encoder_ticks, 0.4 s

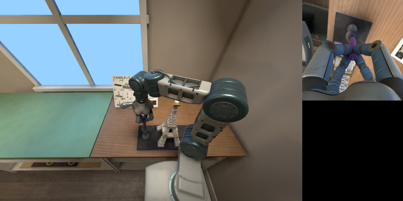R joints 14 -75 -7 112 3 75 88, 367 206 257, 1 -1 -100, 86 -50 1, 13, tips 0 -15 156, 16 0 157, 0 17 156, -16 0 156. Torso joints 580. Base. Head 0 45. Camera 21 163 755, 71 0 -71, 0 -100 0
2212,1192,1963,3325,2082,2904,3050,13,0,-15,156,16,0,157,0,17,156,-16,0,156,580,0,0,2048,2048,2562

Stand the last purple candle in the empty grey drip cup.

2215,1190,1969,3343,2078,2880,3053,0,0,7,143,-17,0,132,0,-17,131,18,0,131,580,0,0,2048,2049,2562
